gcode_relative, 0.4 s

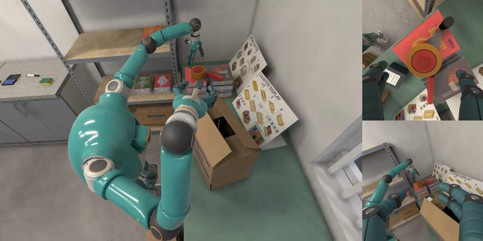R 425 -109 634, 29 92 -27, 90 -36 -26, 58, tips 0 -38 145, 12 37 147, -12 37 147. L 501 566 292, 1 0 -100, 69 72 0, 126, tips 0 73 146, 12 -73 147, -12 -73 147. Base. Camera 376 -539 1015, -2 63 -78, 99 -7 -9

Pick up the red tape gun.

T1 G91 G1 X0.0 Y0.0 Z0.0 A0.0 B0.0 C0.0 S58.2
T2 G91 G1 X5.1 Y0.0 Z-56.5 A0.0 B0.0 C2.3 S118.6
T2 M100 (thumb) 0.0 3.9 -2.0
T2 M100 (index) 0.0 -2.8 -2.1
T2 M100 (middle) 0.0 -2.8 -2.0
